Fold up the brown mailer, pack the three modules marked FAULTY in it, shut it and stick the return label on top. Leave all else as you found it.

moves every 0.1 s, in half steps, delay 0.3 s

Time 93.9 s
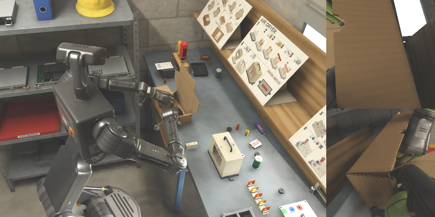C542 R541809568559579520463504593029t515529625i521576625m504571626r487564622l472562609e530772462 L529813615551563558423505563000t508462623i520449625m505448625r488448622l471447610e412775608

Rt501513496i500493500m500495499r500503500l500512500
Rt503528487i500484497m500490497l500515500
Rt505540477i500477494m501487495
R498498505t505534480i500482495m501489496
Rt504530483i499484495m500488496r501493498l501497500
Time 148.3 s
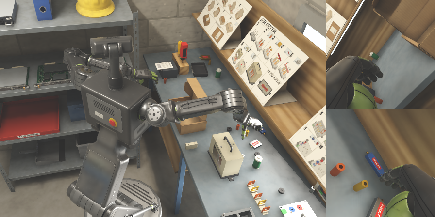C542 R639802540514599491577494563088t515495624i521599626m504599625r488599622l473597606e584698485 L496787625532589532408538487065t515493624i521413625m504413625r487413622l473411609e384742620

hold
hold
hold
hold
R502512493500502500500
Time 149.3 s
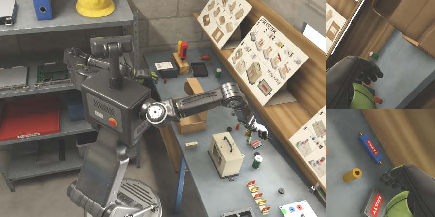C542 R646810535511598483583500556088t515495624i521599626m504599625r488599622l473597606e585702499 L496787625532589532408538487065t515493624i521413625m504413625r487413622l473411609e384742620

hold
hold
Rt500506500i500496500m500494500r500494500l500494502
Rt500512500i500490500m500488500r500488500l500489503
Rt500511500i500490500m500488500r500488500l500488502
Rt500511500i500491500m500488500r500488500l499490500
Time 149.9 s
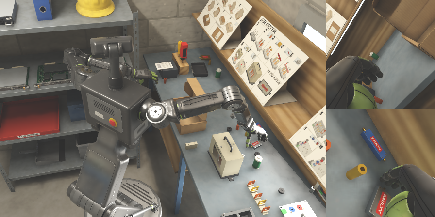C542 R646813535511598483583500556088t515495624i521599626m504599625r488599622l473597606e586705499 L496787625532589532408538487065t515493624i521413625m504413625r487413622l473411609e384742620

Rt500511500i500490500m500502500r500488500l499493499
Rt500510500i500491500r500494500l500498499
Rt500496500i500490500r500495500l500498500
Rt501503499i500499499m500494499r500502500l500503500
Rt501507499
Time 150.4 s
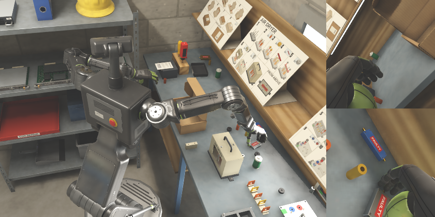C542 R646813535511598483583500556059t515511625i521584626m504585626r488580622l472579609e586705498 L496787625532589532408538487065t515493624i521413625m504413625r487413622l473411609e384742620

Rt501513499i500500499m500492500r500501500l500501500
Rt500512499i500495500m500494500r500498500l500498500
Rt500512499i500492500m500494500r500497500
Rt500513498i500491499m500493499l500498500
Rt500514498m500492499
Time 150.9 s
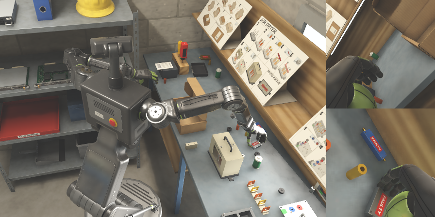C542 R646813535511598483583500556055t516514624i521581625m504585625r488579622l472581609e586705498 L496787625532589532408538487065t515493624i521413625m504413625r487413622l473411609e384742620

Rt500516498i500491499r500499500
hold
Rt501518497i500490499m501491499
Rt501519497
Rt501521497i499489499
hold
Rt501522496i499487499m500490499
Rt501523495i500487498m500489498
Rt501524495i500486498
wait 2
R497478499
R495454498
R476434487502500499500
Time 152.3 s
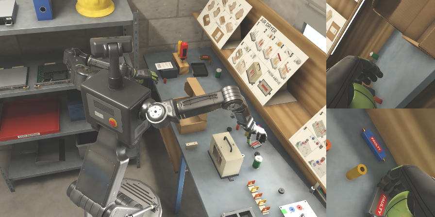C542 R646813535512598483583500556053t515515624i521580625m504585625r488576622l472578609e586705498 L496787625532589532408538487065t515493624i521413625m504413625r487413622l473411609e384742620

R454426472504500501500
R437424465507498502500
R429424468507496502500
R426424478504492501500e454432449
R427422492504486499500e448432461
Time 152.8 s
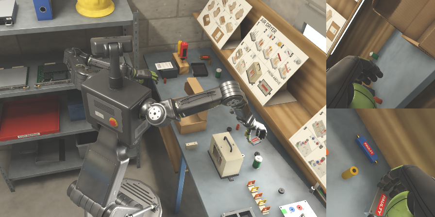C542 R641801532511598485583499556053t515515624i521580625m504585625r488576622l472578609e582694492 L496787625532589532408538487065t515493624i521413625m504413625r487413622l473411609e384742620

R431426514503478497500e448442474
R437434531502470493500e455452487 L498500501
R445444541499466492500e464462496
R454456544498466494500e475474502
R462468543498464494500e483482506
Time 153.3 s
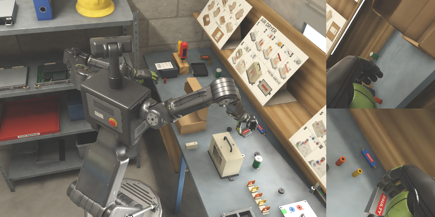C542 R622781530514599492576495565053t515515624i521580625m504585625r488576622l472578609e570677476 L496787625532589532408538487065t515493624i521413625m504413625r487413622l473411609e384742620

R466474542500464494500
R467480537499466496500
R465484532499466496500
R461490522497466499500
R455494512499466503500
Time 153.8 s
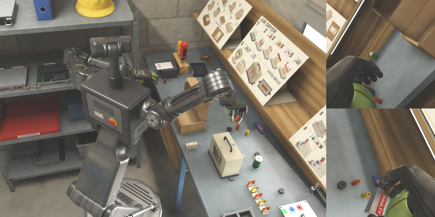C542 R611770542523597497550491586053t515515624i521580625m504585625r488576622l472578609e563670476 L496787625532589532408538487065t515493624i521413625m504413625r487413622l473411609e384742620

R447502494498466507500
R436508476498468513500
R424514461497472520500
R415518454496478525500
R413518453497484527500
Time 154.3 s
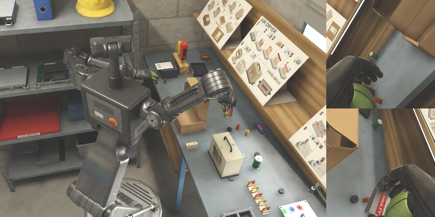C542 R599769547522598502519493598053t515515624i521580625m504585625r488576622l472578609e562670474 L496787625532589532408538487065t515493624i521413625m504413625r487413622l473411609e384742620

R410520458498486529500
R407522467498486530500
R405520479499488532500
R404520494498488530500
R404522511499488528500
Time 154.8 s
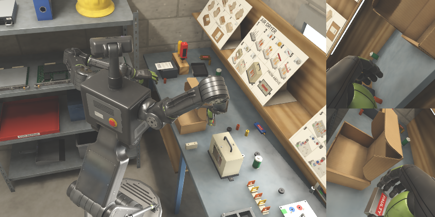C542 R576774536499600503500497600053t515515624i521580625m504585625r488576622l472578609e559670466 L496787625532589532408538487065t515493624i521413625m504413625r487413622l473411609e384742620

R407520531502486525500
R418518549504486516500
R429518568506486504500
R444518580509486495500
R467516580511488483500
